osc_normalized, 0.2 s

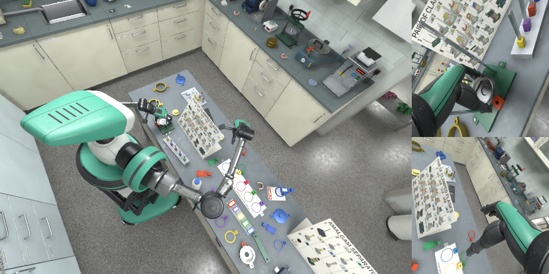R 465 -401 332, 0 0 -100, 92 39 0, 96, tips 15 -12 123, 21 106 124, 4 106 125, -13 107 122, -28 104 102. L 403 87 39, 10 7 -99, -61 80 0, 79, tips 14 1 126, 24 -95 128, 7 -93 125, -11 -43 56, -22 -42 51. Base. Camera -76 -483 1214, 42 19 -88, 58 -81 10

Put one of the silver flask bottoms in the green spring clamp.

[0.000, 0.000, 0.000, 0.000, 0.000, 0.000, -1.00, 0.000, 0.000, 0.000, 0.000, 0.000, 0.000, 0.000, 0.000, 0.000, 0.000, 0.000, 0.000, 0.000, 0.000, 0.000, 0.002, 0.000, -0.002, 0.008, 0.006, 0.000, -0.36, 0.012, 0.095, -0.007, -0.002, -0.023, -0.004, -0.001, -0.075, 0.006, 0.000, 0.000, 0.000, 0.000, 0.000, 0.000, 0.000, 0.000, 0.000]
